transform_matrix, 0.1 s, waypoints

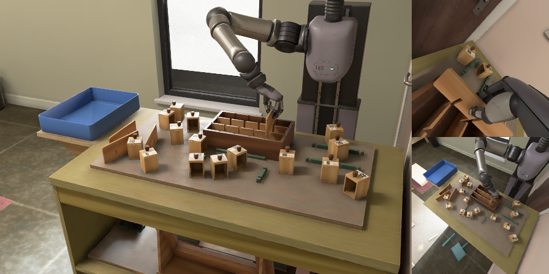R 404 -124 138, -1 0 -100, 1 100 0, 1, tips 11 32 105, 20 45 106, 5 46 105, -9 35 48. Base. Camera 1661 190 721, -81 -36 -46, -39 92 -3
matrix: -1.000 0.009 -0.008 0.404 0.009 1.000 -0.002 -0.124 0.008 -0.002 -1.000 0.138; gripper: 0.001; thumb: 0.011 0.032 0.105; index: 0.020 0.045 0.106; middle: 0.005 0.046 0.105; ring: -0.009 0.035 0.048
base: 0.000 0.000 0.000

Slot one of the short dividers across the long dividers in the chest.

matrix: -1.000 0.026 -0.004 0.405 0.026 1.000 -0.013 -0.123 0.004 -0.013 -1.000 0.135; gripper: 0.000; thumb: 0.012 0.041 0.102; index: 0.019 0.041 0.104; middle: 0.005 0.042 0.103; ring: -0.009 0.035 0.049
